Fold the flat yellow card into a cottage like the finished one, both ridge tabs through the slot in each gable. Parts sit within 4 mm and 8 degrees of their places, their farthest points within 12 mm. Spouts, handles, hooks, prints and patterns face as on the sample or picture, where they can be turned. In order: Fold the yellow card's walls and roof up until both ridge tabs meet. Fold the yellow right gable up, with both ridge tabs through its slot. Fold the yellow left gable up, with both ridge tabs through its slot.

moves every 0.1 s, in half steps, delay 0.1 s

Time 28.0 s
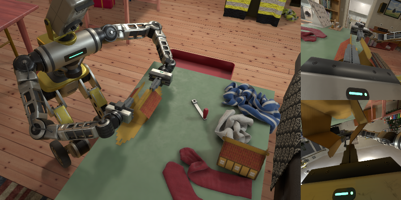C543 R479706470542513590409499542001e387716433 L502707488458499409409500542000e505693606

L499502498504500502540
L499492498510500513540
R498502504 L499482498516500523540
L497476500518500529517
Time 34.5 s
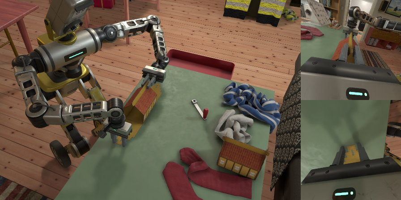C543 R467735430500600500409500541038e395685427 L494706492459501409409500541018e503687610

L500498500
hold
hold
L500502500500500500497
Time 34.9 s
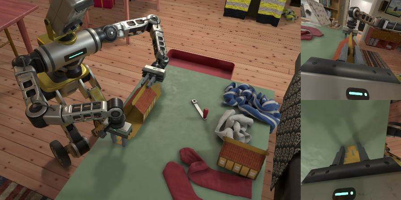C543 R467735430500600500409500541038e395685427 L493705492459501409409500541018e502686611

L500504500500500500496
hold
L502504499501500502497
L502504499
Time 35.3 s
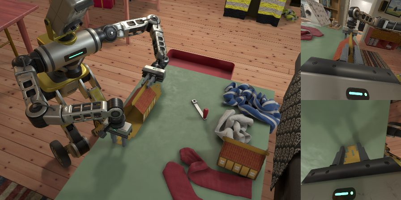C543 R467735430500600500409500541038e395685427 L493706492459501409409500541011e502686611

L500504500502500499497
L500502500
L500502500500500500497
hold
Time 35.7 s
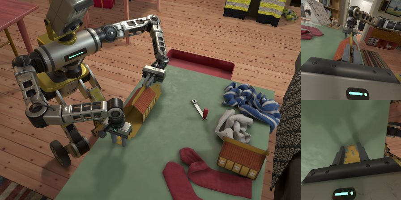C543 R467735430500600500409500541038e395685427 L493706492459502409409500541003e502686611

hold
hold
R500504500500500500484
hold
hold
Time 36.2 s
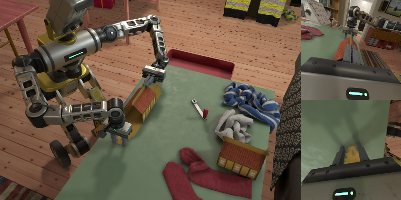C543 R467735430500600500409500541024e395685427 L494706492459502409409500541003e502686611

hold
R500500500
R498482504504500499500
R496458508509500495500
R502430516514500492500
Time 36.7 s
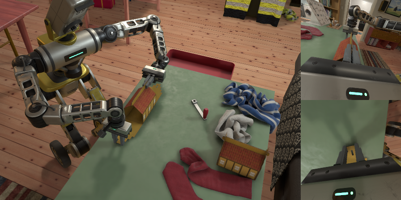C543 R466733431500600502409500541024e395685426 L494706492459502409409500541003e502686611

R510414525517500492500
R518412539519500492500
R521418550521500491500
R527428560521500491500
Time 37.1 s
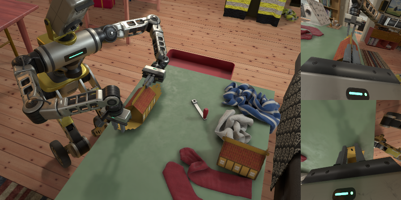C543 R469715437506599513409500541024e395679426 L494706492459502409409500541003e502686611

R531436570519500492500
R534450577517500492500
R534464577514500495500
R529478564
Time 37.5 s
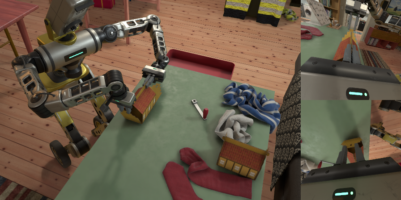C543 R475702451512596526409500541024e400675429 L494706492459502409409500541003e502686611

R520490545
R510498523502500499500
hold
hold
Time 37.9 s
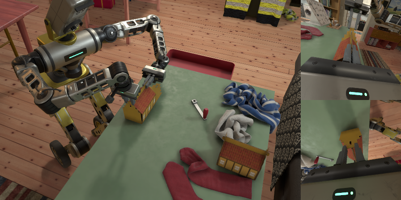C543 R479700459513595528409500541023e405673433 L493706492459502409409500541003e502686611

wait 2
R501502502 L502496499
R502502503 L502492499
R505502506 L502492499
R503502508
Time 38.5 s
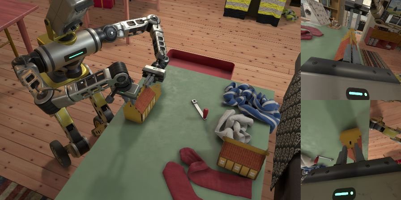C543 R479700460513595528409500541023e405673433 L494705492459502409409500541003e502686611

R506502511
R507502515
R509502518
R508502517
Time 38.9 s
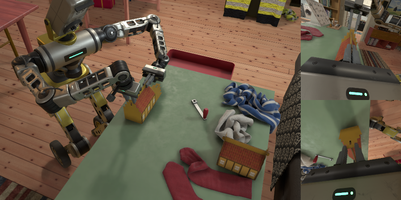C543 R480700462513595528409500541023e406673434 L494705492459502409409500541003e502686611

R506502511
hold
hold
L500500500500498500511
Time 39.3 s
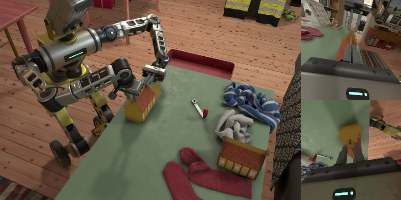C543 R481700464513595528409500541023e408673435 L494705492459502409409500541003e502686611

hold
hold
hold
L509500521500500500524
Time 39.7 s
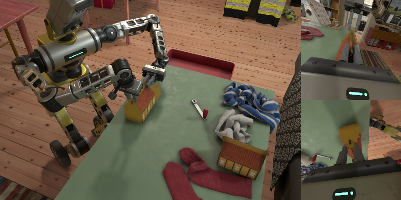C543 R481700464513595528409500541023e408673435 L494705492460502408408500540014e502685611

L519500544502500499500
L528504562509500495500
L531512570519500492500
L528522562535502486500e470430526
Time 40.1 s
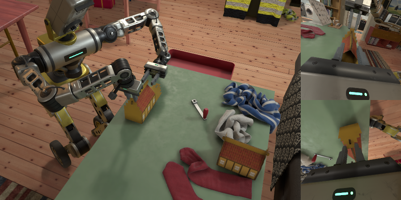C543 R481700464513595528409500541023e408673435 L497705500460505408408500540038e500677615

L521528547547502479500
L517532535554500476500
L515534532556500474500
L515532532556500474500e491416472
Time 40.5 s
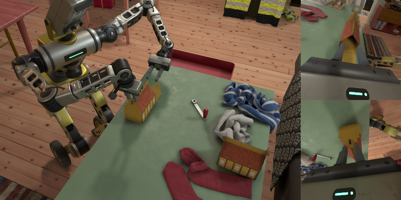C543 R481700464513595528409500541023e408673435 L502710511463538415408500540038e494662618

L515530532556500477500e492400453
L515530532556500477500
L514530535554500476500
L514526535554500476500
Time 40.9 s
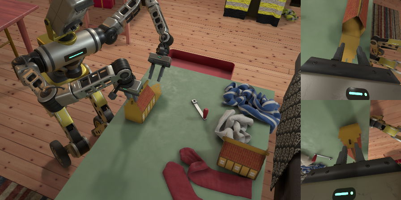C543 R481700464513595528409500541023e408673435 L505717518473574439409500540038e492642609

L515526536554500476500e483418407
L517526538556500477500e489442410
L517528538554500476500e495460415
L515538532547500479500e507480421
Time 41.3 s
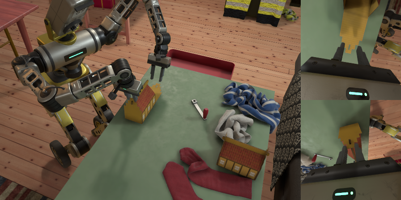C543 R481700464513595528409500541023e408673435 L508723526488596474409500541038e489625590

L511548524535500483500e520498431
L508548514519500492500e525514458
L502540503506500498500e527522486
L500526500e521522504
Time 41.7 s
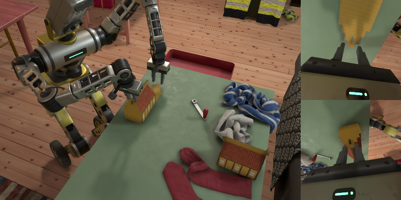C543 R481700464513595528409500541023e408673435 L511732531500600500409500541038e492624576

L500514500e513514507
L500506500e506508505
hold
hold
